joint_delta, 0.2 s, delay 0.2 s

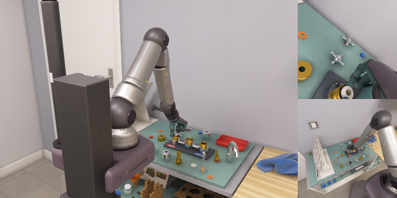R joints -5 49 2 109 19 -15 -15, 569 59 70, 0 0 -100, 100 0 0, 10, tips 18 29 106, 18 64 108, 6 44 64, -10 42 57, -22 42 52. Torso joints 737. Base. Camera -604 -604 724, 77 55 -32, 58 -81 -1

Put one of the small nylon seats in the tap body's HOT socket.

R503505502499497495501510t499492500i499507500m500499505r500499504l500499502
